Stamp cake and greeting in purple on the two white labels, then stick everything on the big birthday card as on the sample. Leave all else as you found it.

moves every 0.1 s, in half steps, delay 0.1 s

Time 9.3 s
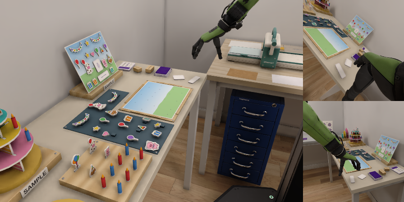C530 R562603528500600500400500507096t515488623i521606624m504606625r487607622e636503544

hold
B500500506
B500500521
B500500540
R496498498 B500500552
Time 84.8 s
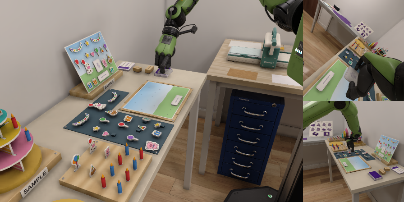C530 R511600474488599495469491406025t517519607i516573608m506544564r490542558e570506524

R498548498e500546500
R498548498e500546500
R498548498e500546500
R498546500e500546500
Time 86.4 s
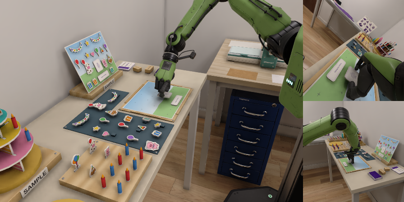C530 R511625475486599497467493406025t517519607i516573608m506544564r490542558e570529524

R500514498506504503500
R500510500504504502500
R500508500
R500506500502500500500
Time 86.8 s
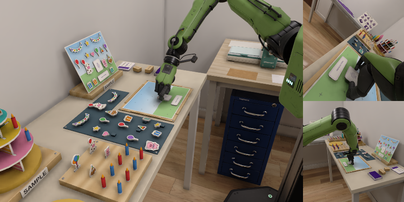C530 R511628475483599501464495407025t517519607i516573608m506544564r490542558e569529523

R500504500502500500500
hold
R500502498502502500500
hold
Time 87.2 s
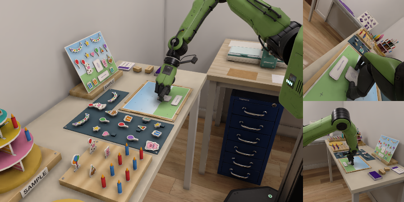C530 R511629475483599502464496407025t517519607i516573608m506544564r490542558e568530523

hold
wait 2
Rt499502499i500497499
R502500498t500499500i500499500
R502494498498498500500t498498500i500502500
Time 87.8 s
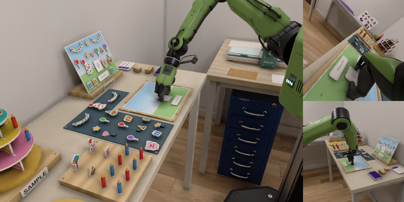C530 R511629474483599503463497407025t516519607i516573608m506544564r490542558e568529523

R500490500494496497500t498497501i500503500
R499490508495492491500t500498501i499505500m500500502r500499502
R502494514496490485500t501499500m500499505r500499505
R502496520498488480500m500500506r500499506
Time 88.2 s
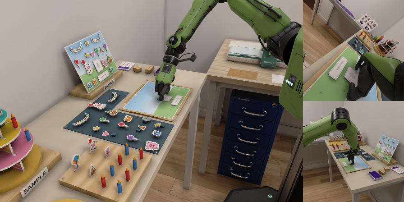C530 R511627475487599500467495406029t515517608i516577608m506544566r490541559e568530523

R506500523500488478500m500500506r500499505
R505500525503488476500m500500505r500499503
R505500525502490478500r500500502
R504502515502494486500
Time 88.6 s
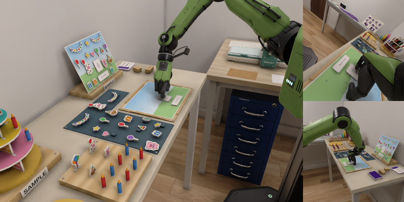C530 R513627480504600499475500403030t516516607i516578608m506544573r490540565e564528519

R502504504r500500501
R500504500
hold
R500502500502500500500
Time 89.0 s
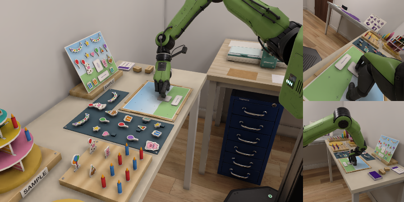C530 R514628481508600500476501403030t516516607i516578608m506544574r490540566e562529518

R500502500
hold
R500504498
hold
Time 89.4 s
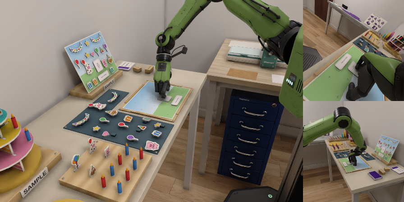C530 R514628482507600501476503403030t516516607i516578608m506544574r490540566e562528517

hold
R500502500
Ri500500499
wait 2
R500502500502502502500i500500501
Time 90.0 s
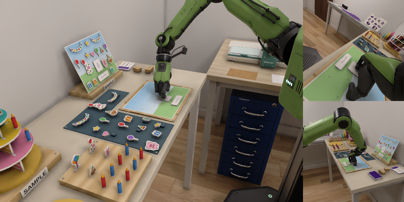C530 R514628481508600500476502403029t516516607i516577607m506544574r490540566e562529517

hold
R500502500
R500504500
Ri500501501
R500504500
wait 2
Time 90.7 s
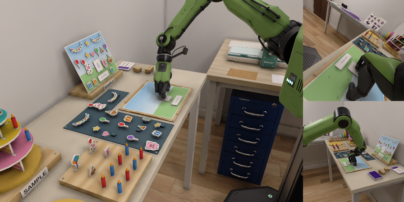C530 R514628481506600501475502403029t516516607i516577607m506544574r490540566e562528518

R500500500i500501502
R500486500e498486498
R500468500i499501502e498466498
R500452500i499500500e498454498
R502446500i500499499e500452500
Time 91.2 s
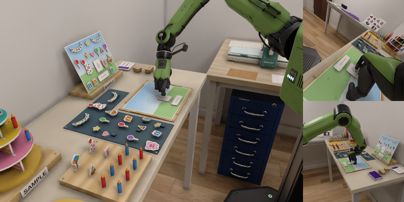C530 R513624481507600501475503403030t516516607i516578609m506544574r490540566e562525517

R500448500e500452500
R500460500e498458500
R502478500e498474500
hold
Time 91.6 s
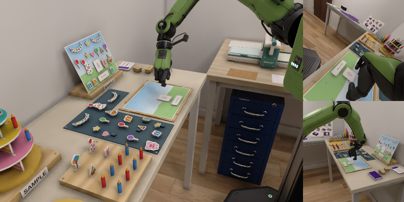C530 R514614481507600501475503403029t516516607i516577608m506544574r490540566e562515517

hold
hold
hold
hold
R498472500494498497500t500502500i500498500
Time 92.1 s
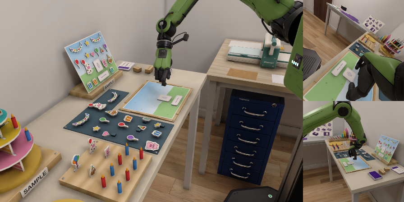C530 R514614482507600501475503403029t516516607i516577608m506544574r490540566e562514518

R498448500489494493500
R500440500489494493500
R502446500491496493500
R502466500
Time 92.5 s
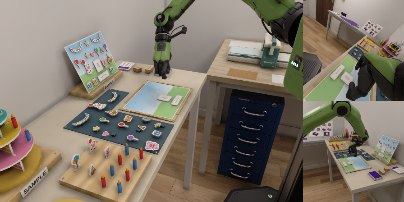C530 R513606481510599495478498402027t516518607i516575608m506544574r490540566e564512518

hold
hold
hold
B500500502
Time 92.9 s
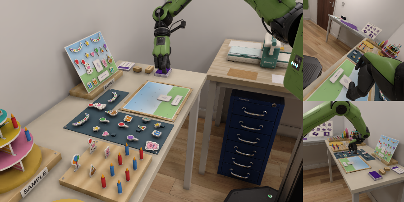C530 R514602481512599493479496402027t516518607i516575608m506544574r490540566e565511518

B500500509
B500500520
R500498498 B500500532
B500500542
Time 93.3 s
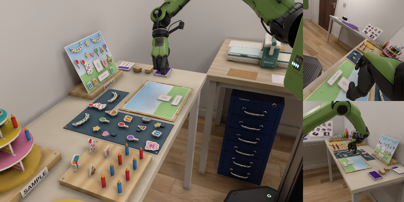C530 R512602477512599494483496402027t516518607i516575608m506544574r490540566e563511516

B500500551
B500500559
B500500566
B500500572
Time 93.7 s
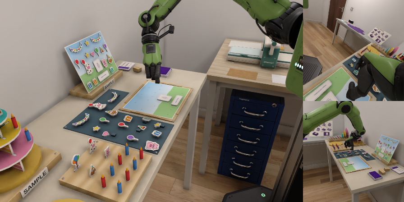C530 R504602457513599496498496400027t516518607i516575608m506544574r490540566e549510505

B500500577
R500500498 B500500581
B500500582
R502500498500498500500 B500500582
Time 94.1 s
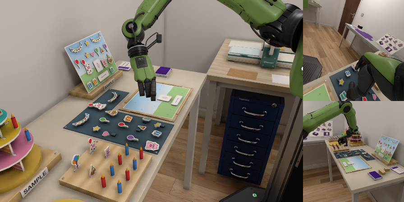C530 R499602425513599499521496402027t516518607i516575608m506544574r490540566e533510484

B500500581
B500500579
B500500574
B500500569
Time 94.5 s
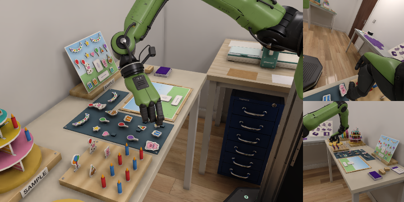C530 R502602393513599502544496410027t516518607i516575608m506544574r490540566e520510457

B500500563
B500500555
B500500546
R498500500 B500500536
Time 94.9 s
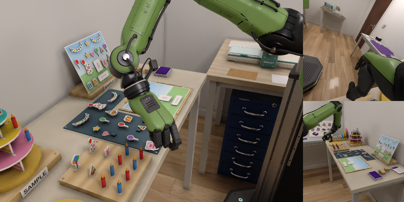C530 R509602370513599505559496420027t516518607i516575608m506544574r490540566e515510434

B500500527
B500500516
B501500506
B506500500
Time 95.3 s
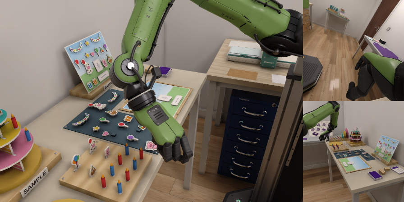C530 R512602361512599506565497424027t516518607i516575608m506544574r490540566e515510424

R498500500 B514500499
B524500499
B533500500
B542500500
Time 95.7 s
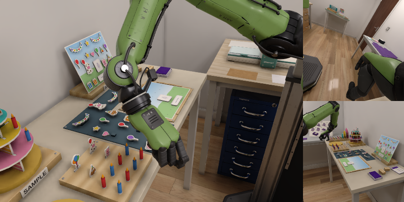C530 R509601355512599505565496424027t516518607i516575608m506544574r490540566e512510419

B549500500
R500500498 B555500500
B560500500
B565500500
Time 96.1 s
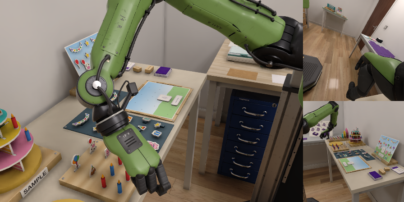C530 R498601337512599505565496424027t516518607i516575608m506544574r490540566e502510402

B569500500
B571500501
B572500501
B571500501
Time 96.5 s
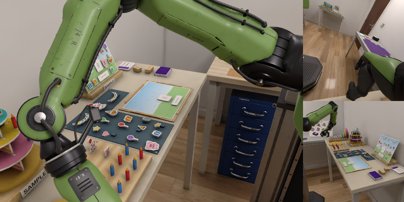C530 R483602311512599505565496424027t516518607i516575608m506544574r490540566e487510377

B569500500
B567500500
B563500500
B558500500
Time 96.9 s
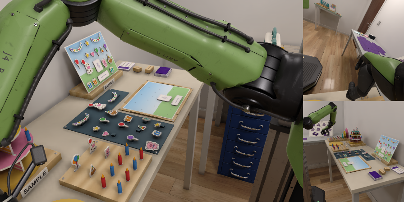C530 R468601286512599506565496424027t516518607i516575608m506544574r490540566e472510352

B551500500
B544500500
B537500500
B529500500
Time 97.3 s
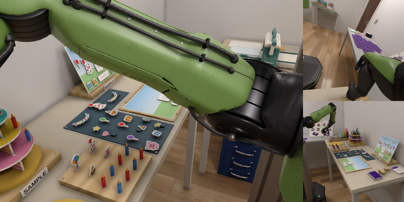C530 R458602268512599506565496424027t516518607i516575608m506544574r490540566e461510332

B519500500
B509500500
B502500498
B500500491
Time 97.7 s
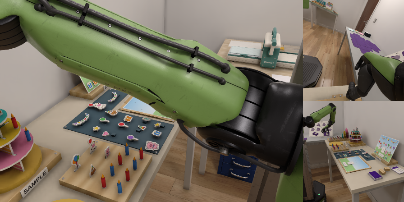C530 R454602262512599506565496424027t516518607i516575608m506544574r490540566e457510325

B500500482
B500500472
R498502500 B500500463
R500500502500502500500 B500500454
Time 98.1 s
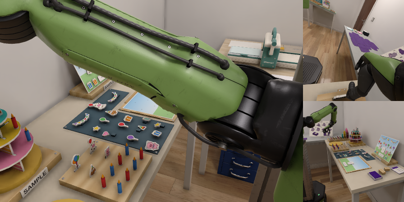C530 R451602269513599505560496420027t516518607i516575608m506544574r490540566e457510330

B500500447
B500500440
B500500434
B500500428
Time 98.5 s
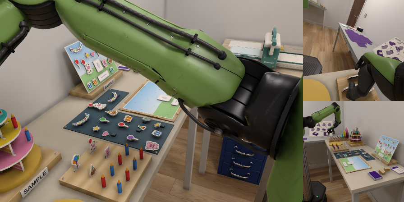C530 R444602291513599503546496411027t516518607i516575608m506544574r490540566e460510348

R500500502 B500500424
B500500421
B500500418
R500498500500500500500 B500500416
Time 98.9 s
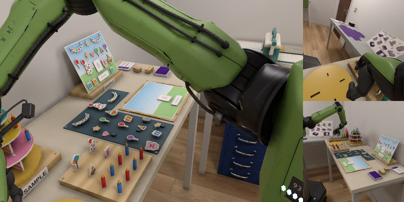C530 R441602322514599500525496403027t516518607i516575608m506544574r490540566e469511374

B500500416
B500500417
R502500498 B500500418
B500500420
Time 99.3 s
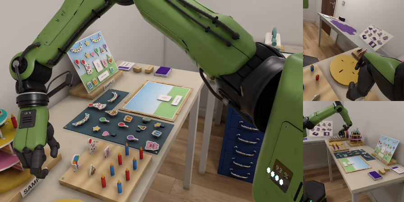C530 R445602355513599496500496400027t516518607i516575608m506544574r490540566e485511399

B500500425
B500500429
B500500436
B500500442
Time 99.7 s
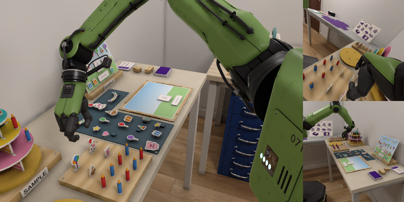C530 R456602383512599493478496402027t516518607i516575608m506544574r490540566e505511418

B500500449
B500500457
B500500466
R498500498 B500500474
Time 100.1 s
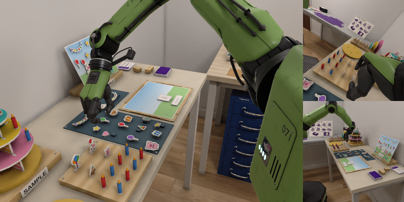C530 R467602400511599492465496406027t516518607i516575608m506544574r490540566e521511428

B500500483
hold
R500500498
hold
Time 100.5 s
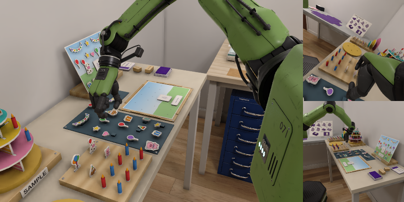C530 R470602405510599491461496408027t516518607i516575608m506544574r490540566e527510431

hold
R500498500
hold
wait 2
R492504521500504502500
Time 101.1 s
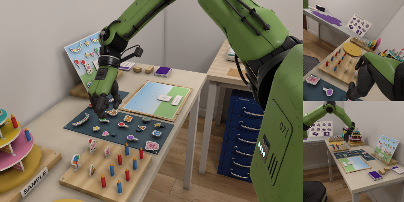C530 R470602404511599491461496408027t516518607i516575608m506544574r490540566e527510431

R485508547501506506500
R478512570501510508500
R476512586503514510500
R477510596505516511500
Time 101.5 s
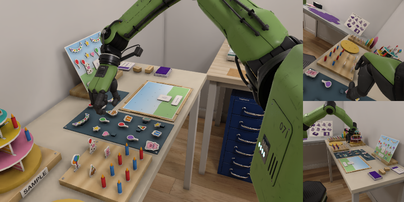C530 R467603413507599491457495410027t516518607i516575608m506544574r490540566e528514433

R483508599507516511500
R487508595507516513500
R490506589509516513500
R494504576509514509500
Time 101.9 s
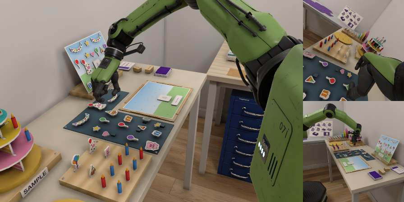C530 R463605433497600495447494415027t516518607i516575608m506544574r490540566e531521438

R498502556507510507500
R499500530
hold
hold
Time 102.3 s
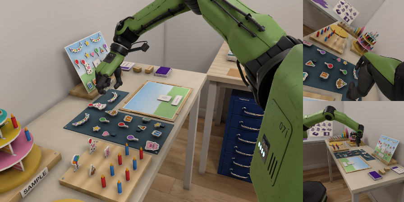C530 R462605446492600499442494419027t516518607i516575608m506544574r490540566e534524440

hold
hold
R500502500
R500510500e500510500
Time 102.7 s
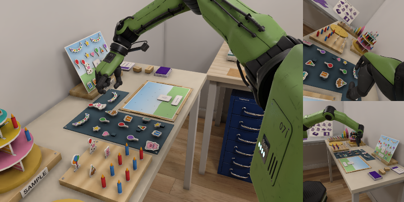C530 R462605446492600500442495419027t516518607i516575608m506544574r490540566e534524440

R500526498e500526500
R498542500e500540500
R498552500e500546500
R498554500e500548500
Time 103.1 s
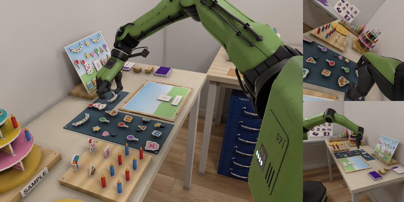C530 R462612446492600500441495419027t516518607i516575608m506544574r490540566e534529440

R500548500e500546500
R500536500e500544500
R498520502e500528500
R498506500
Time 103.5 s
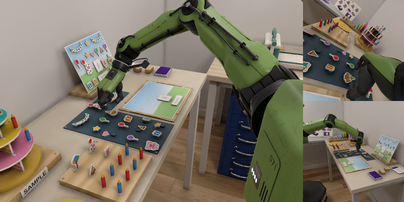C530 R462621446492600499442495419027t516518607i516575608m506544574r490540566e534539440

hold
hold
hold
R502504500
